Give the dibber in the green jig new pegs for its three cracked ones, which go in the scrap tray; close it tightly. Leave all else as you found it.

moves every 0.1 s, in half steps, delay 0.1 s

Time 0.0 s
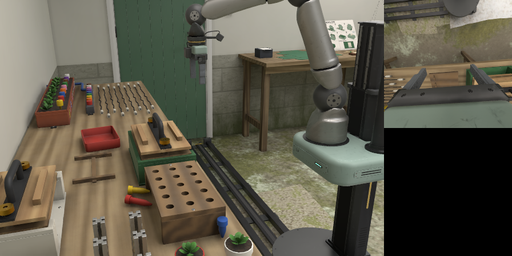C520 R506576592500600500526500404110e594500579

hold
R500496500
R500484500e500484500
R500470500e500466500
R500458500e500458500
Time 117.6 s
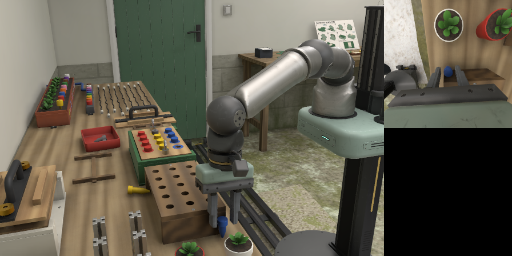C520 R516617420498600491406495468023e579542490

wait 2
R498500501500500500496
hold
R500500500
hold
R500498500
R504482499
R510462497
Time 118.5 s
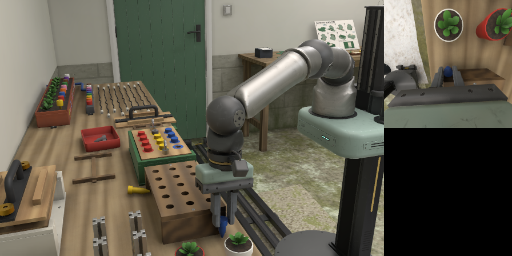C520 R516616420498600491406495468022e579542490

R516438497
R515422503
R509420521502502499500
R498430545
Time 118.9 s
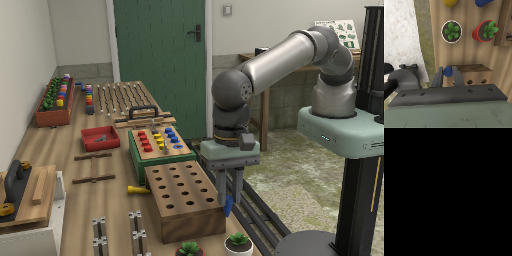C520 R519602421497600491405495468022e582534491

R482442579504502499500
R469452608506502498500
R459466621506502498500
R456478626504504499500
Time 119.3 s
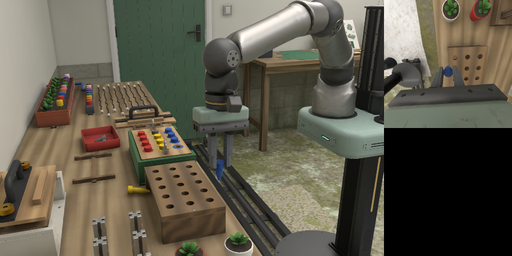C520 R513589443499600494405497469022e585513500

R456488626504504499500e494452541
R453492626506502498500e489464537
R452498624506502498500e482472538
R451500627504502499500
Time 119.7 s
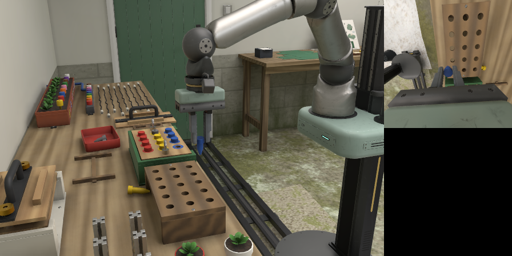C520 R503587471500600497404499471022e582504509

R451504627504504499500
R453508623
R458512607503500500500
R467514583503500500500
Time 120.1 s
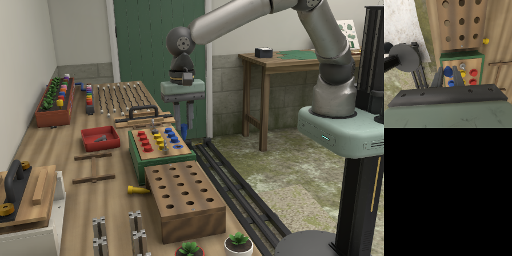C520 R494589496500600499404500473022e577501516

R481520549
R492522522
R498514507
hold
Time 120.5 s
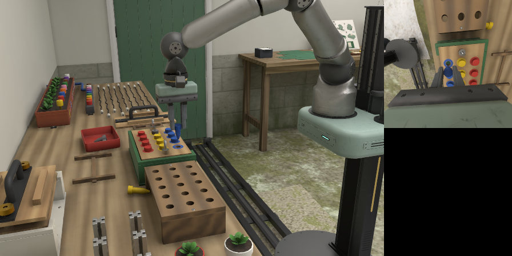C520 R490593505500600500404500473022e573502520

hold
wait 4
R502508499
R500516497
R500520497
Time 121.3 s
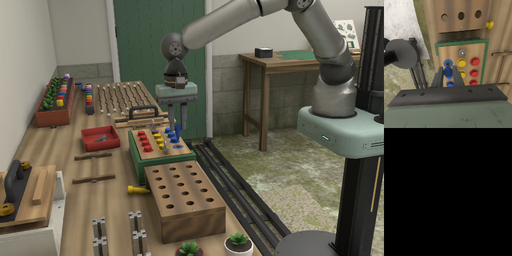C520 R490594505500600500404500473022e573502519

R500520500
R500516503
R498514501
R500518500
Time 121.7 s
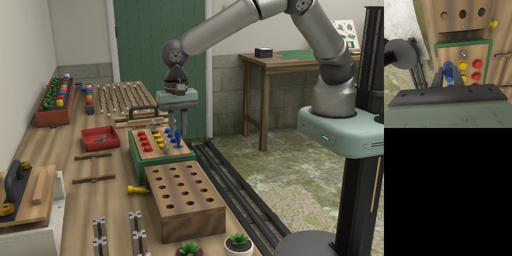C520 R490598505500600500404500473022e572504519

R501522502
R500524503
R498524504
R500524503
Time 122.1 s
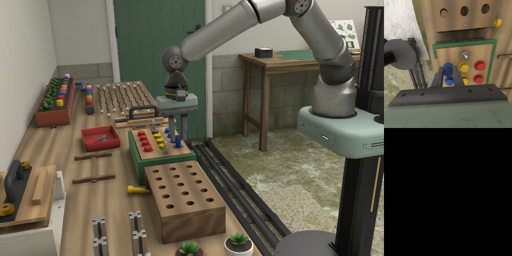C520 R490602505500600500404500473022e571505518

R501518502
R500510500
hold
hold
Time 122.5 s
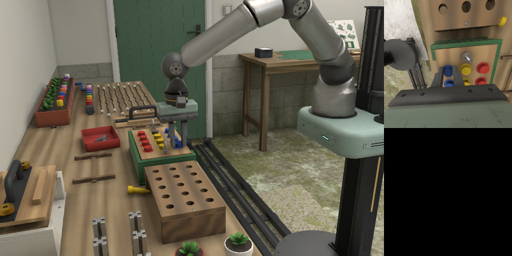C520 R490606506500600500404500473022e569507518

hold
R500500500500500500511
hold
hold
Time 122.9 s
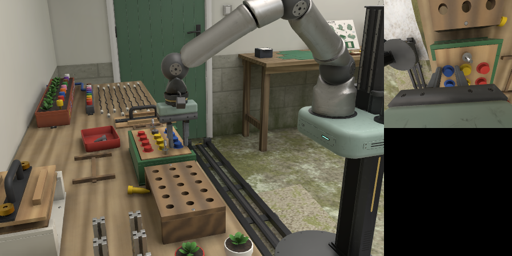C520 R490606506500600500404500473033e569507518

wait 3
R500486500
R500472503
R493464511500494500500
R485464523500484500500
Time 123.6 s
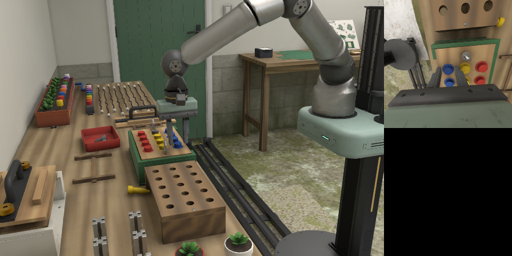C520 R489602506500600500404500472033e570505519

R471468544500468500500
R460472561500450500500e472498538
R446482580499438498500e459506548
R443492588500434500500
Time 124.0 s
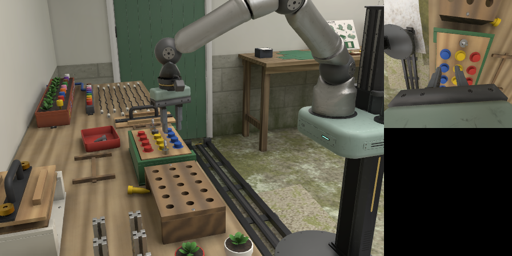C520 R482595517500600500416500445033e564504528

R446500583500440500500
R456504567500450500500
R469504548500466500500
R481500531500480500500
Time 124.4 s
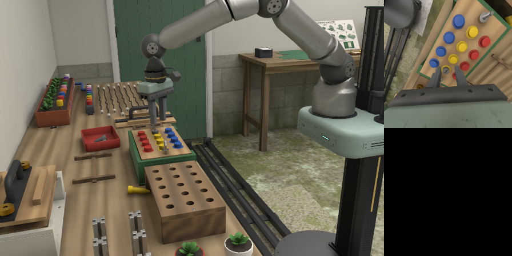C520 R472595532500600500443500418033e557507536

R490500513
hold
hold
hold
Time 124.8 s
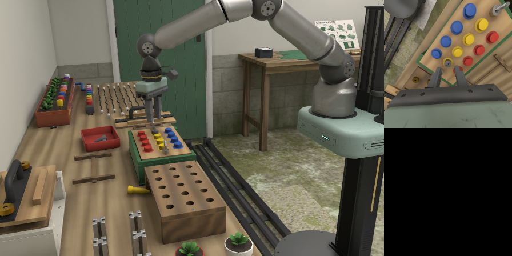C520 R469595536500600500451500413033e555508539

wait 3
R500514500
R501530502
R500540503
R501540502
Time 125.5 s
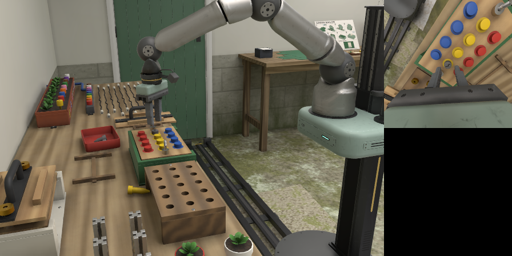C520 R469599537500600500451500413033e554509539

R500534500
R500526500
hold
R500504500500500500485
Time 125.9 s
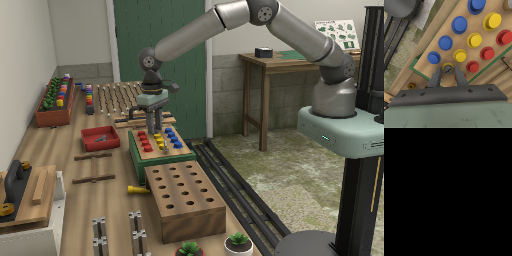C520 R469607537500600500451500413033e552512538

hold
R500500500
hold
hold
R500500500500500500496
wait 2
R500484500
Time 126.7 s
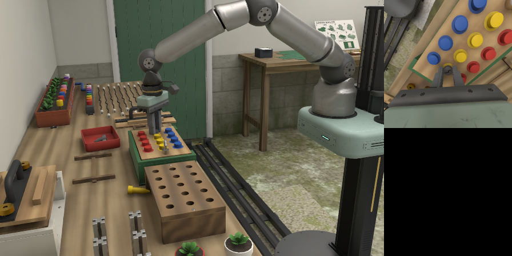C520 R469607537500600500451500413022e552512538

R500466500
R500448500
R498440501498498501500
R488450507498494504500
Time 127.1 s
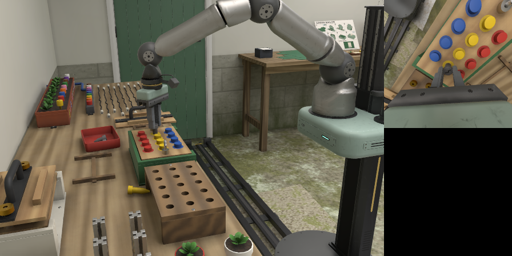C520 R469598537500600500451500413022e555508540

R474468519498490510500
R448482534492476522500
R428488551489462534500
R411498565491452546500
